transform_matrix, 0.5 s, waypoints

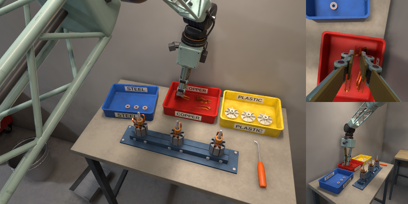R 932 -410 74, 3 14 -99, 96 -29 -2, 17. Base. Camera 212 -343 701, 72 6 -69, 3 -100 -6
matrix: 0.293 0.956 0.027 0.932 0.945 -0.293 0.143 -0.410 0.145 -0.016 -0.989 0.074; gripper: 0.017
base: 0.000 0.000 0.000

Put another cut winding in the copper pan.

matrix: 0.293 0.955 0.039 0.933 0.946 -0.295 0.133 -0.410 0.139 -0.002 -0.990 0.068; gripper: 0.000
base: 0.000 0.000 0.001
